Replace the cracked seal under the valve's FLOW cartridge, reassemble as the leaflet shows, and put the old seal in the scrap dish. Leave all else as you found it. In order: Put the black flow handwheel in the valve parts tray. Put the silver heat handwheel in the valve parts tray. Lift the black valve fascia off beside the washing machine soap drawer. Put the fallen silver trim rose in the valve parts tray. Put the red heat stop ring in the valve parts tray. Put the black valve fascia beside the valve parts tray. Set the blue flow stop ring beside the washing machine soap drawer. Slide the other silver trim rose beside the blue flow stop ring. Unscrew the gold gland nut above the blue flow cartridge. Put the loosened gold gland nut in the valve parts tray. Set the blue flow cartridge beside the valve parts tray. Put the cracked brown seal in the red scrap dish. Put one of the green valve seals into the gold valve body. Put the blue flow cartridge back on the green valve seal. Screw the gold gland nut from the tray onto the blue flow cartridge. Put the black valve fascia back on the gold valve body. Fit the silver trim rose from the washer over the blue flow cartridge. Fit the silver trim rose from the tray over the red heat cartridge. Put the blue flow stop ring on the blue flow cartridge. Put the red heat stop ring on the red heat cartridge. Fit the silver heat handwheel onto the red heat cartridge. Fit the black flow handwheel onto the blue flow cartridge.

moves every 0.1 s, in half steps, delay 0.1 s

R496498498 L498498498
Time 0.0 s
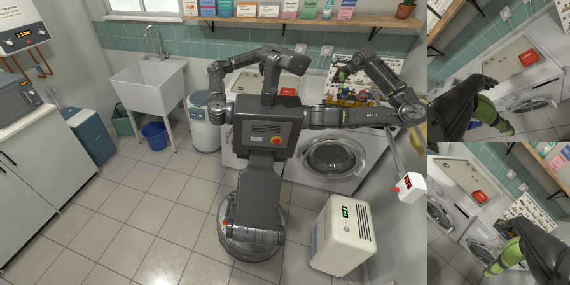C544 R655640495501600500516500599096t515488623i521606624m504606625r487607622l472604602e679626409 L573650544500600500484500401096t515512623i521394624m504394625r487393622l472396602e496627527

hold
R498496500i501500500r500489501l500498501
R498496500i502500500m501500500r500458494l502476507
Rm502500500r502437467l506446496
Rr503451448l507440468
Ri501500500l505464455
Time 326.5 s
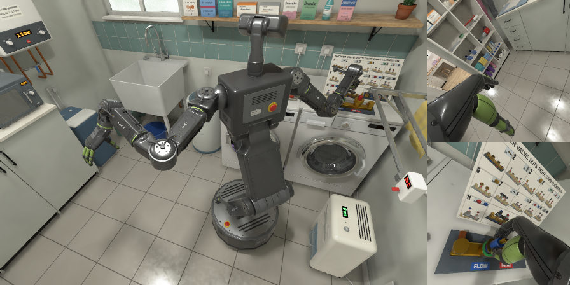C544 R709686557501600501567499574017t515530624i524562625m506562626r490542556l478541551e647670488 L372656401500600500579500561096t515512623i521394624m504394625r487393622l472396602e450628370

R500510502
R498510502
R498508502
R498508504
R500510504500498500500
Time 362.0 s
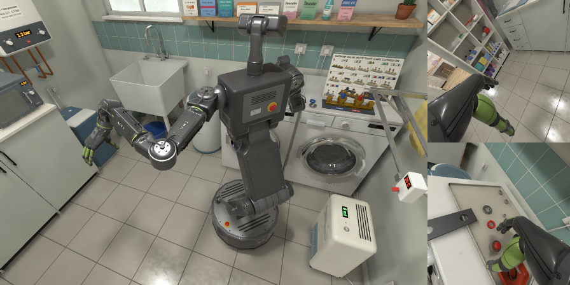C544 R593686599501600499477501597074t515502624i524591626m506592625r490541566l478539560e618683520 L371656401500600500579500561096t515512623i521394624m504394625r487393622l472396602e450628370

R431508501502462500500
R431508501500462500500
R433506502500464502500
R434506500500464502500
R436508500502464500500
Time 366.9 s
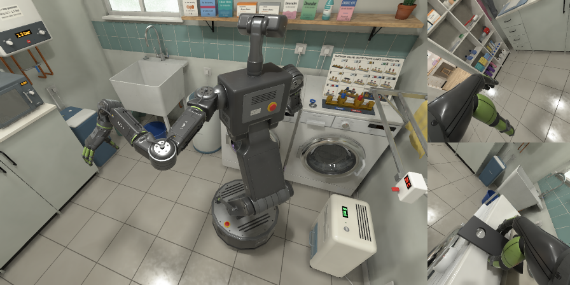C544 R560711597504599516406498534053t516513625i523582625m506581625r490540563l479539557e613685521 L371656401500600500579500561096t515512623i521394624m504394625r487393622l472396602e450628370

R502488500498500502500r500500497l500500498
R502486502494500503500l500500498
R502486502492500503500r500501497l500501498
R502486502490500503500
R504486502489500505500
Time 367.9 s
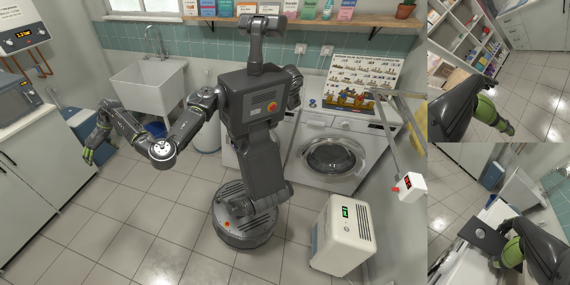C544 R560705597499600503406498534053t515513625i524581625m507581625r490542556l478541552e612682526 L371656401500600500579500561096t515512623i521394624m504394625r487393622l472396602e450628370

hold
hold
R510478499500502500500
R522458501500504500500
R546452502500510500500
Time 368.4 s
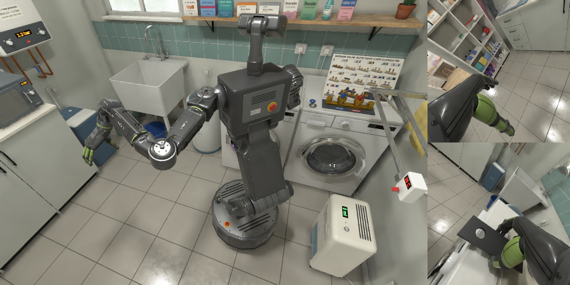C544 R560703597498600500406498535053t515513625i524581625m507581625r490542556l478541552e612681527 L371656401500600500579500561096t515512623i521394624m504394625r487393622l472396602e450628370

R568456503500518502500e532492490
R584466503500522500500
R589478501498522500500
R591482501498522500500
R589482499498522500500
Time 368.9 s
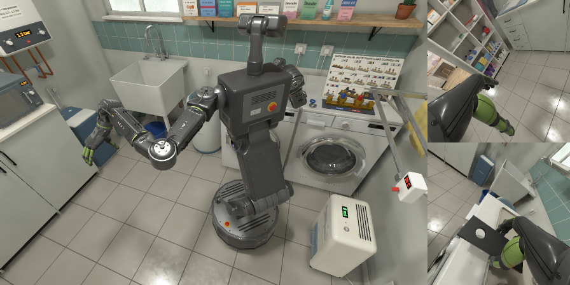C544 R579692597498600501413498549053t515513625i524581625m507581625r490542556l478541552e621678524 L371656401500600500579500561096t515512623i521394624m504394625r487393622l472396602e450628370

R589482497500524500500
R589484495500524500500e530496473
R590482493498524498500
R588482491498524498500
R586482489500522500500
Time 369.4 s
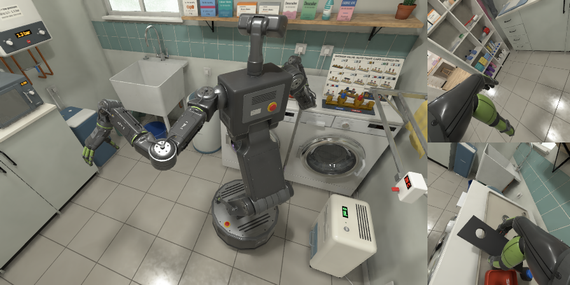C544 R603687596498600501426498568053t515513625i524581625m507581625r490542556l478541552e631676517 L372656401500600500579500561096t515512623i521394624m504394625r487393622l472396602e450628370

R587484485498522500500
R587482483498524498500
R587482483500524498500
R585482478498524500500
R584482476498524500500
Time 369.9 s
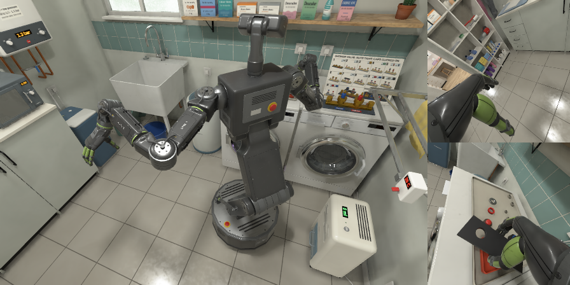C544 R627682592499600502443498582053t515513625i524581625m507581625r490542556l478541552e638674510 L372656401500600500579500561096t515512623i521394624m504394625r487393622l472396602e450628370

R584482474498524498500
R584482472498524498500e510496483
R582482470498522500500
R578482470498522500500
R579482468498524498500
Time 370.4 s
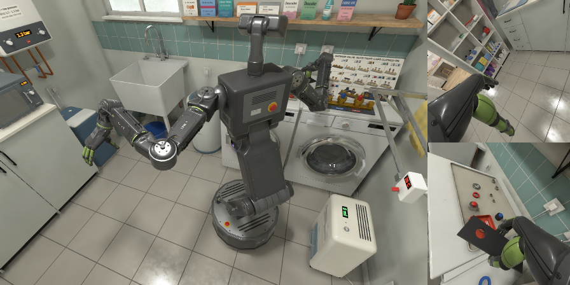C544 R650677584498600501463498593053t515513625i524581625m507581625r490542556l478541552e642672504 L372656401500600500579500561096t515512623i521394624m504394625r487393622l472396602e450628370

R581482468498524498500
R581486468498524498500
R581490468500524498500
R581494466500524500500
R581494466498524500500
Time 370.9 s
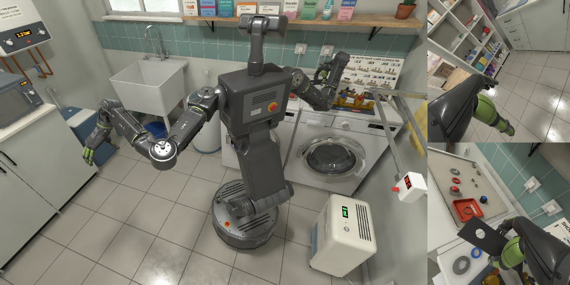C544 R673673574499600501485498599053t515513625i524581625m507581625r490542556l478541552e646669500 L372656401500600500579500561096t515512623i521394624m504394625r487393622l472396602e450628370

R581496468498524498500
R581498468498524498500
R579500466498524498500
R581500466498524498500
R581500466498524498500t502517498i499493500m499490498r500501499l500501499
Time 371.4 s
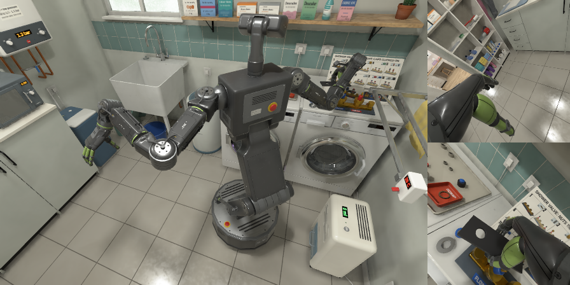C544 R695673565499600501508499600053t515513625i524581625m507581625r490542556l478541552e650665498 L372656401500600500579500561096t515512623i521394624m504394625r487393622l472396602e450628370

R581498466500524498500
R579502466498522498500
R574506469498522498500
R553516478498516498500
R528522489500508498500t500517497
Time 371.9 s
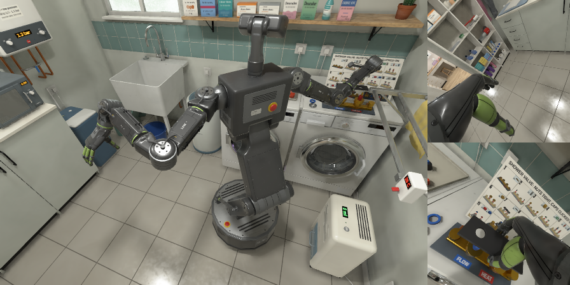C544 R718674555499600501529499596053t516513625i523581626m506580625r490543556l478542551e654657497 L372656401500600500579500561096t515512623i521394624m504394625r487393622l472396602e450628370

R510516497500504498500
hold
hold
hold
Rt499516498
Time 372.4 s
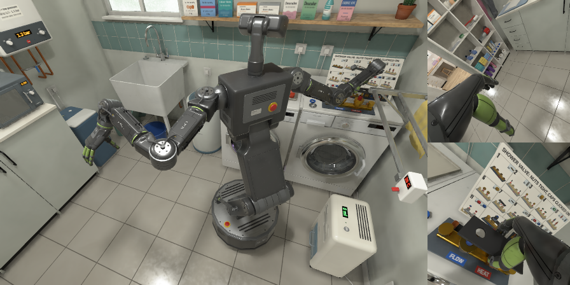C544 R722677554500600501533499594053t516513624i523581626m506580625r490543556l478542551e655657497 L372656401500600500579500561096t515512623i521394624m504394625r487393622l472396602e450628370

hold
R496496501
R494496501
hold
hold
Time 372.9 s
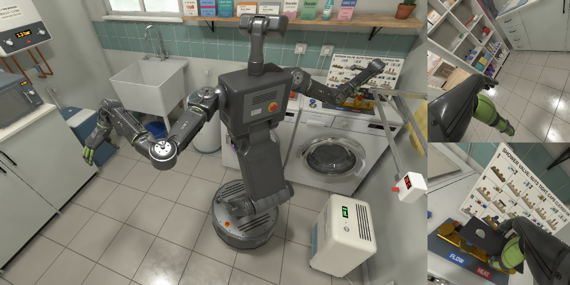C544 R722677554500600501533499594053t515513624i523581626m506580625r490543556l478542551e654657497 L372656401500600500579500561096t515512623i521394624m504394625r487393622l472396602e450628370

R498496502
hold
R496500498504500500500
R493504493508498499500
R493514493506498499500
R494520497504498500500
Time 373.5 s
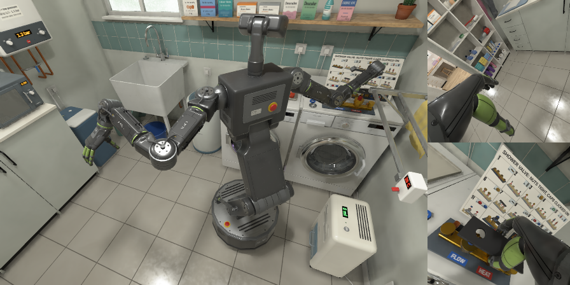C544 R721678553501600504532496594053t515513624i523581626m506580625r490543556l478542551e654659496 L372656401500600500579500561096t515512623i521394624m504394625r487393622l472396602e450628370

R496522501
R498520504
R498512502
hold
hold
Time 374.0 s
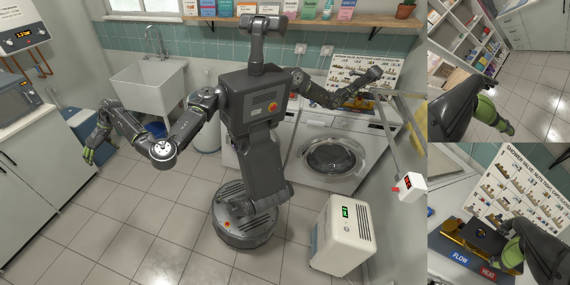C544 R721684552500600506532495595053t515513624i523581626m506580625r490543556l478542551e652662495 L372656401500600500579500561096t515512623i521394624m504394625r487393622l472396602e450628370

hold
R500498502
R500500502500502498500
R500504500
R498508500
R498508502
R498508502
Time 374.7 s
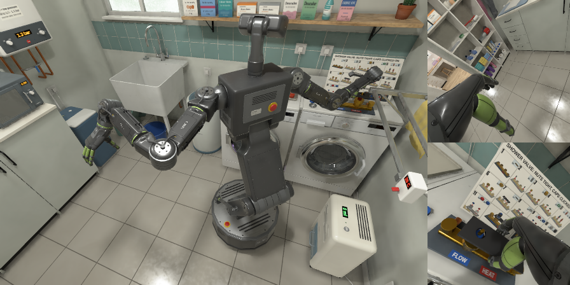C544 R721685552501600506533494594053t515513624i523581626m506580625r490543556l478542551e651663495 L372656401500600500579500561096t515512623i521394624m504394625r487393622l472396602e450628370

R498508502
R498508502
R498508502
R498508502
R498508502
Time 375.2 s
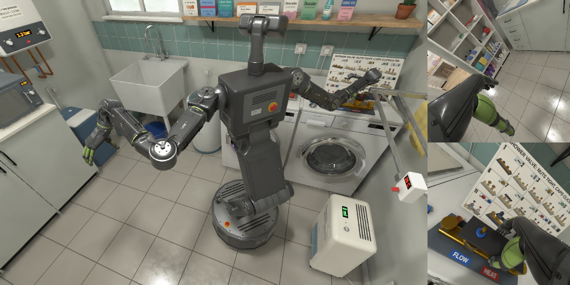C544 R721688552501600506533494594053t515513624i523581626m506580625r490543556l478542551e651664495 L372656401500600500579500561096t515512623i521394624m504394625r487393622l472396602e450628370

R498508500
R498510500
R498508502
R498508504
R498508502
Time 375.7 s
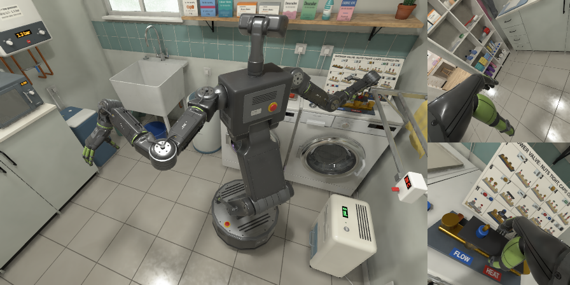C544 R721691552501600506533494594053t515513624i523581626m506580625r490543556l478542551e650665495 L372656401500600500579500561096t515512623i521394624m504394625r487393622l472396602e450628370

R498510500
R498510500
R500498500
R500496500
hold
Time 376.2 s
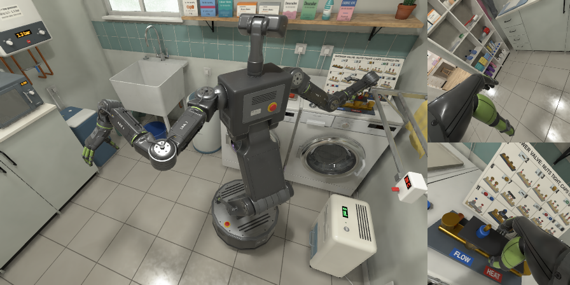C544 R721692553501600506533494594053t514513624i523581626m506581625r490543556l478542551e650665495 L372656401500600500579500561096t515512623i521394624m504394625r487393622l472396602e450628370

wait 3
R498498500t500511499i500495500m500494499
Rt500503500i500499500m500498500
R498496500t500499500i500502500m500501500
R498492500t500497500i500504500m500504500
R500476500t500494500i500507500m500507500r500500501l500499501
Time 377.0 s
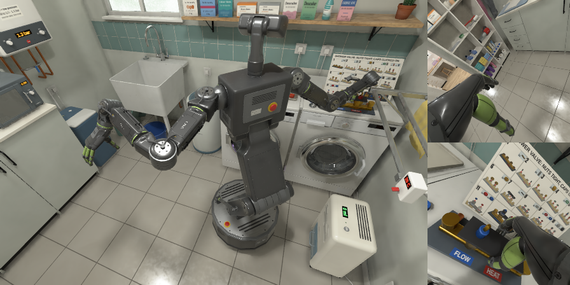C544 R721691552501600505533495594056t514511624i523583626m506582626r490543556l478542551e650665495 L372656401500600500579500561096t515512623i521394624m504394625r487393622l472396602e450628370

R500456500t500490500i500508500m500510500r500499504l501498503
R498436502t501493500m500507500r500497505l501498506
R492430503500502500500r500498506l500499503
R465444510498514500500r500499503l500500502
R432468514498528502500r500500502l500500502
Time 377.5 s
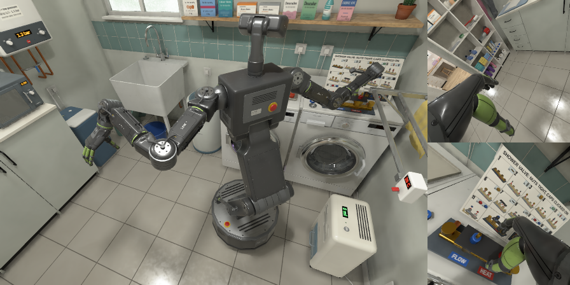C544 R720677552501600506535494594074t515502624i523591626m506592626r490540562l478540555e652661495 L372656401500600500579500561096t515512623i521394624m504394625r487393622l472396602e450628370

R415486518498534502500r500500502
R413494519498534502500m500499500r500500502
R413502517498534504500r500500502l500500502
R415506518498534504500r500500502
R415516518496534501500l501500501
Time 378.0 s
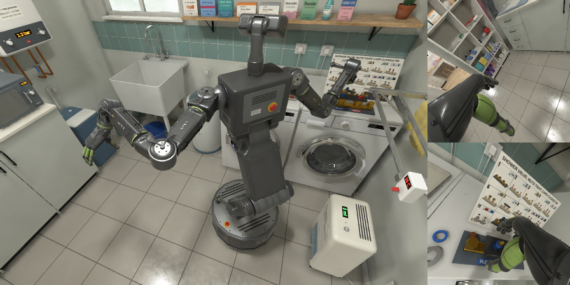C544 R697675556501600504562496578074t515502624i523591626m506591626r490540565l478540558e642675493 L372656401500600500579500561096t515512623i521394624m504394625r487393622l472396602e450628370

R415528518496534501500l501499501
R415538518498532504500
R415544518498532504500
R421548516498532502500
R434548516498528502500
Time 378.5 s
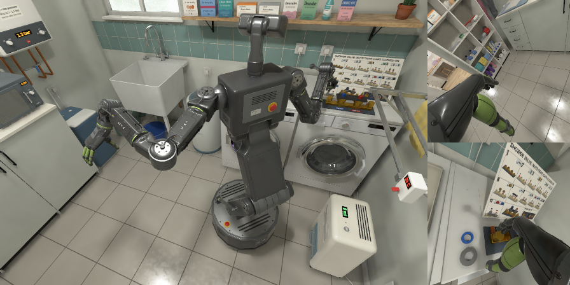C544 R674685560501600501584499554074t515502624i523591626m506591626r490540566l479539560e629685494 L372656401500600500579500561096t515512623i521394624m504394625r487393622l472396602e450628370

R456544511498516502500
R479534505498506502500
R494520501
R500506502500502500500
R500502502
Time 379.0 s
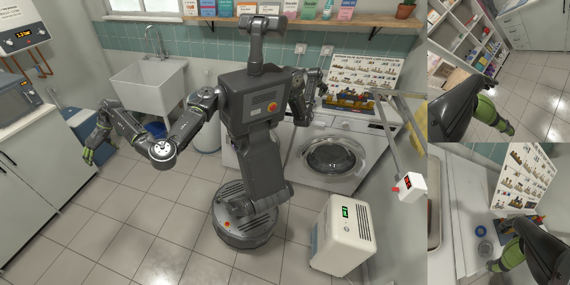C544 R666694561500600500590500544074t515502624i523591626m506591626r490540566l479539560e621691493 L372656401500600500579500561096t515512623i521394624m504394625r487393622l472396602e450628370

hold
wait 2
R501500504
hold
R501500504
hold
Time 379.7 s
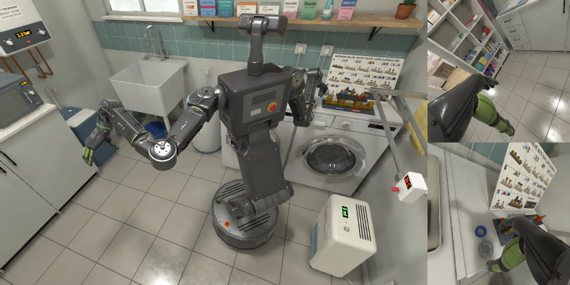C544 R666694561500600500590500544074t515502624i523591626m506591626r490540566l479539560e620691493 L372656401500600500579500561096t515512623i521394624m504394625r487393622l472396602e450628370

hold
R500500502
Ri500501500
Rt500497500i498505500m500487497
Rt500492500i495510500m499465482
Rt500488499i493512498m500459463
Rt500490499i494508498m501470455
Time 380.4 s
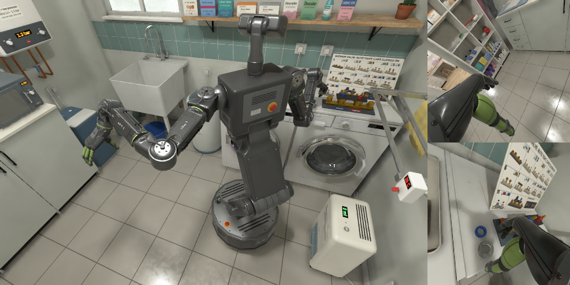C544 R666694562500600500590500544071t515496624i520600626m505564614r490540566l479539560e620691493 L372656401500600500579500561096t515512623i521394624m504394625r487393622l472396602e450628370

Rt500494499
hold
hold
Rm500500499
R500504502t500511502i500489502
R502510502t500516501
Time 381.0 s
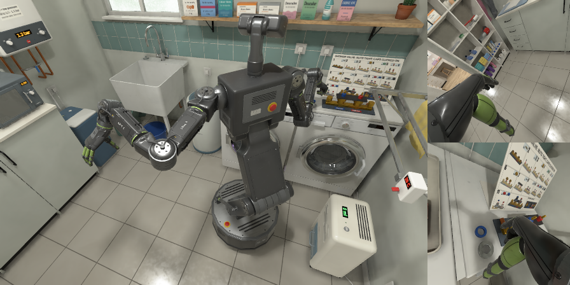C544 R666694562500600500590500544072t515488623i515606624m506543575r490540566l479539560e620691493 L372656401500600500579500561096t515512623i521394624m504394625r487393622l472396602e450628370

R502518500t500514499i500486498
R502524500t500510494i500489492
R502530500t500506493i500491490e494504481
R502534500t500503494i500496492
R504532500t500503493i500498495
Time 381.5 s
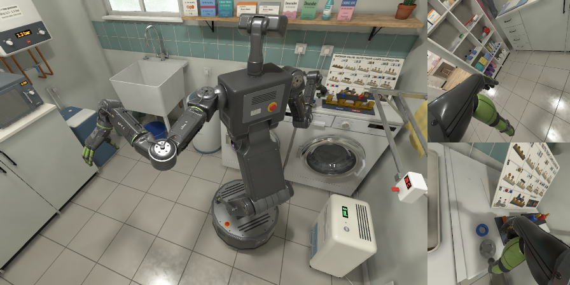C544 R667700561500600500590500544041t515508620i515584618m506543575r490540566l479539560e619692490 L372656401500600500579500561096t515512623i521394624m504394625r487393622l472396602e450628370

R504526500t500506498i500496500m500500499
R502516500t499502496i499500499
R500508500
Ri500502499
Rt500499500m500500501
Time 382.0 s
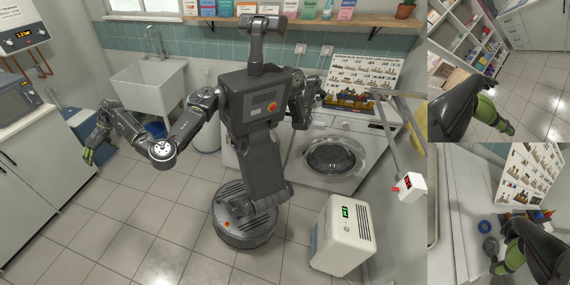C544 R667706561500600500590500544035t515512613i515582614m506543574r490540566l479539560e617693488 L372656401500600500579500561096t515512623i521394624m504394625r487393622l472396602e450628370

hold
R498506504
R496518503
R496526501
R498524500
R498520502
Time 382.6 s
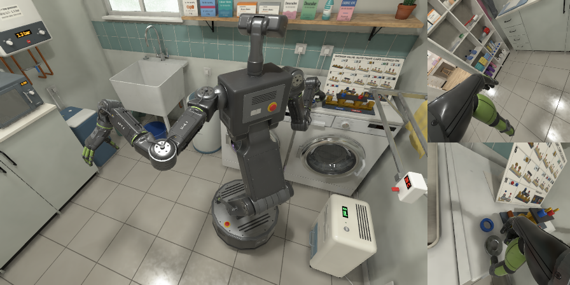C544 R667709561500600500590500544036t515511613i515582614m506543575r490540566l479539560e615693487 L372656401500600500579500561096t515512623i521394624m504394625r487393622l472396602e450628370

R500514502
R500510504
R500508504
R500506502
hold
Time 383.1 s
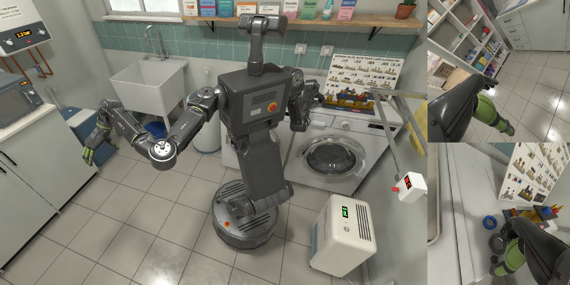C544 R667713561500600500590500544036t515511613i515582613m506543575r490540566l479539560e614694486 L372656401500600500579500561096t515512623i521394624m504394625r487393622l472396602e450628370

hold
R500506502t502511494i502488494
R500508502t502512494
Ri501490496
R502502502t499498502i499502501m500500499
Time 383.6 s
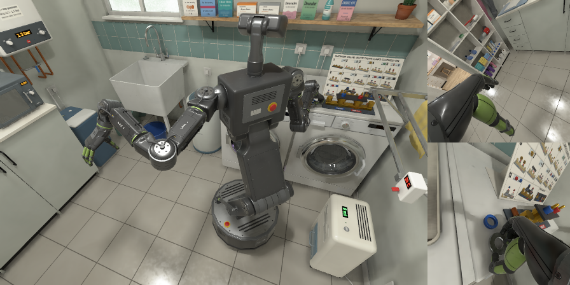C544 R666714561500600500590500544028t517517608i516577609m506543575r490540566l479539560e614694485 L372656401500600500579500561096t515512623i521394624m504394625r487393622l472396602e450628370

Rt499500503i500500501m500500497r500500497l500500497
R500502500l501500497
Rt499503500i500498499m500500497r500500497
Rt499502499m500500497r500500497l501501498
Ri500497499m500500497l500500498
Rm500500497r500500497l500500498
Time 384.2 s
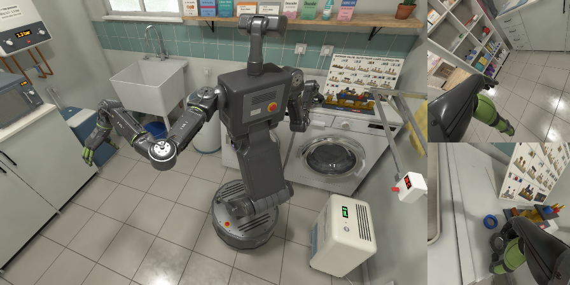C544 R666714561500600500590500544029t516516610i516578610m506543570r490540562l479540556e614694485 L372656401500600500579500561096t515512623i521394624m504394625r487393622l472396602e450628370

Rm500500497r500501497l500500498
R500500502m500500497
Rl500501498
R502496502m500501498r500501499
R502492502
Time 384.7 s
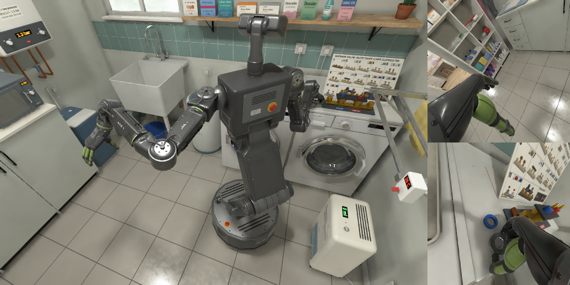C544 R666714561500600500590500544029t515516609i516577610m506543566r490541558l479540553e614694485 L372656401500600500579500561096t515512623i521394624m504394625r487393622l472396602e450628370

R501486504r500501499l500501500
R500484504r499501499
R500482502
R500482502
R500488502
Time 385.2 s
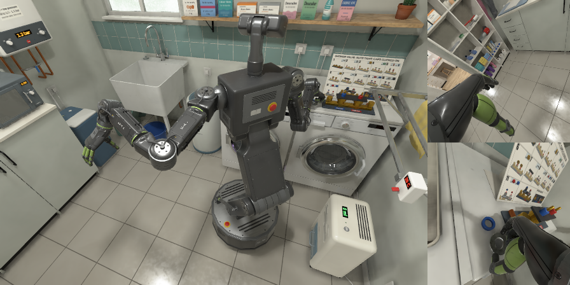C544 R667710561500600500590500544030t515516610i516577610m506544565r490542557l478541552e615694486 L372656401500600500579500561096t515512623i521394624m504394625r487393622l472396602e450628370

hold
hold
hold
R502480502
R502460502
R500450502
